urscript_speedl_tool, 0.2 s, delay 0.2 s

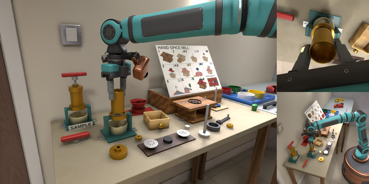R -79 179 594, -1 100 0, 59 1 81, 52. Camera 344, 0 27 96, 100 -1 0

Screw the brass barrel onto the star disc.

speedl(in_tool([0.002, -0.003, 0.005, 0.00, -0.01, 0.17]), a=5)
rq_move(159)
